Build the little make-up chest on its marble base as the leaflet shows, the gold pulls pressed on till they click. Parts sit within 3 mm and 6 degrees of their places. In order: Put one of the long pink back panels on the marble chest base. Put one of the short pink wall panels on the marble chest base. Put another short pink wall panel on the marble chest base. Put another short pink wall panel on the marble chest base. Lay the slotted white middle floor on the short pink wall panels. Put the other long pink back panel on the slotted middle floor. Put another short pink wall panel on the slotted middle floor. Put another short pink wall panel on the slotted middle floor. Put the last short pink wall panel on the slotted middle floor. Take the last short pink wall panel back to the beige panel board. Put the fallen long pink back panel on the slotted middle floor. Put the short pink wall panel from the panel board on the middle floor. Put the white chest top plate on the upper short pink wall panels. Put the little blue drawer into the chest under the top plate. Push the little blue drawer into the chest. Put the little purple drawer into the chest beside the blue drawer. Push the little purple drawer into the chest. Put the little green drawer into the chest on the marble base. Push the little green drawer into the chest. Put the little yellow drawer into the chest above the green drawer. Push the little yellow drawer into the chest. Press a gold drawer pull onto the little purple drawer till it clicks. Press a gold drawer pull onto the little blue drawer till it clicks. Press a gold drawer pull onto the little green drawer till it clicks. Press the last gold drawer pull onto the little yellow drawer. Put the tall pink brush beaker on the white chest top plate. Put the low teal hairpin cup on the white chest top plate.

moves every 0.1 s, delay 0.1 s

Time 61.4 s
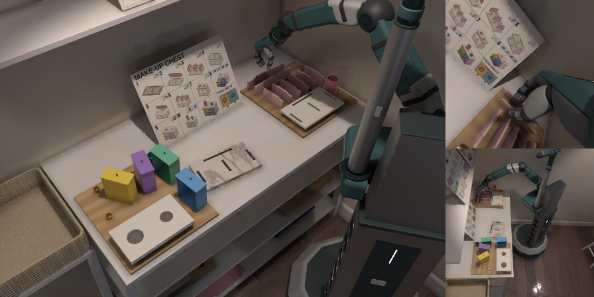C546 R539749602513599495431513571022t515528625i521565626m504565625e604652524

hold
hold
hold
hold
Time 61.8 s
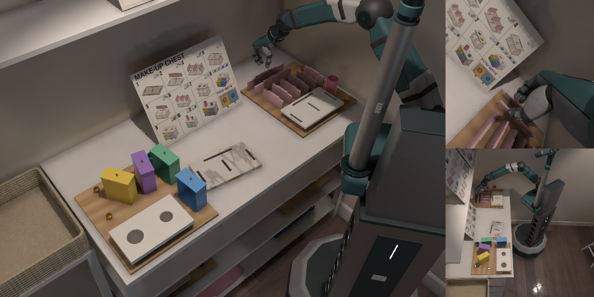C546 R538748603513599495430513570022t515528625i521565626m504565625e604652528

hold
hold
R501505506
R502511515499501499500
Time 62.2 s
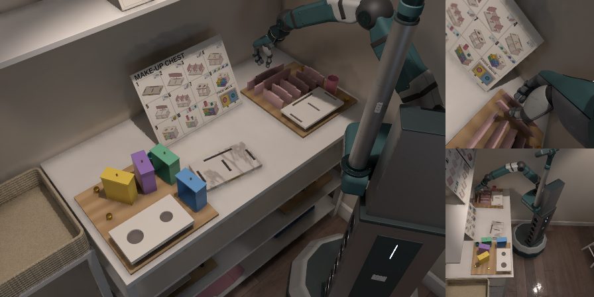C546 R538749604513599495430513570022t515528625i521565626m504565625e604652528

R504522528498502498500
R506530540497503497500
R509536546497504497500
R511537547497504497500
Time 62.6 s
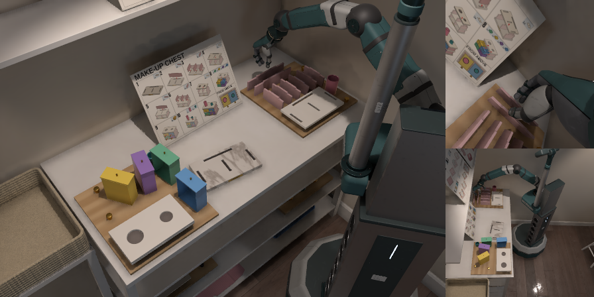C546 R540759618517598491434519572022t515528625i521565626m504565625e601664537

R511531541498503497500
R509525533499502498500
R506516522
R505510513500501500500
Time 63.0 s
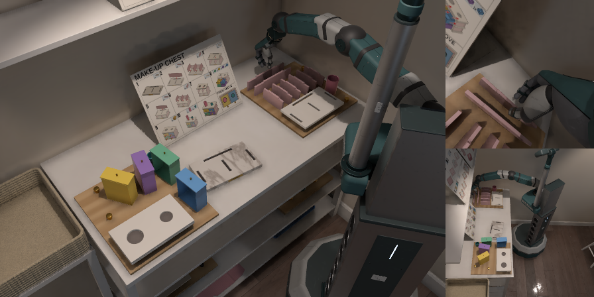C546 R544772634521597486437524574022t515528625i521565626m504565625e600689549

R503504506
R501501502500500500500
hold
hold
